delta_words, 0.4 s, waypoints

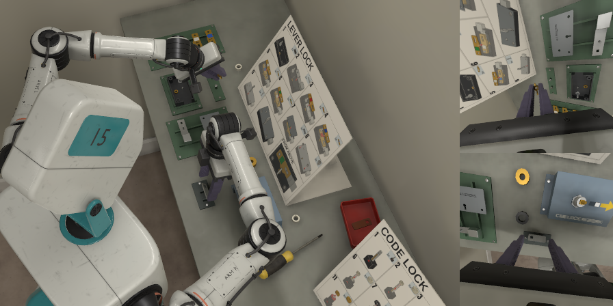R -76 1500 829, -19 98 -6, 30 0 -95, 66. L -49 1418 1140, 36 84 40, -86 47 -20, 12. Base. Camera 1546, -1 85 53, 100 1 0

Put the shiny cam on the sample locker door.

R left 6 down 29 near 4 tipaway 0 L right 0 close 12 B500500500
